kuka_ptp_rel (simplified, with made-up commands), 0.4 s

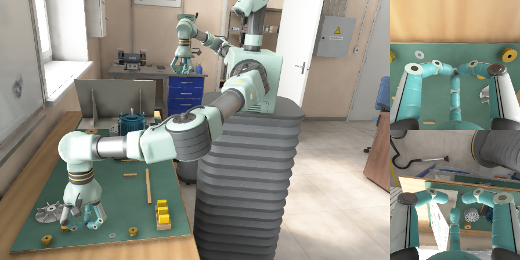R joints 123 80 -97 123 -124 138 90, 327 -407 317, 0 0 -100, 13 99 0, 28, tips 0 -22 133, 19 11 133, -19 11 133. L joints 65 64 -77 76 -126 92 29, 484 509 37, 0 0 -100, 70 71 0, 12, tips 0 14 133, 12 -7 133, -12 -7 133. Torso joints 449. Base. Camera 177 1104 576, 4 -93 -36, -100 -7 6

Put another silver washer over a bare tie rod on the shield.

R: PTP_REL {A1 -0.02, A2 -0.05, A3 0.00, A4 -0.02, A5 0.02, A6 -0.03, A7 0.04}
R: GRIP(27.5)
L: PTP_REL {A1 3.34, A2 -1.52, A3 -0.21, A4 15.91, A5 -4.96, A6 7.47, A7 13.20}
L: GRIP(0.0)
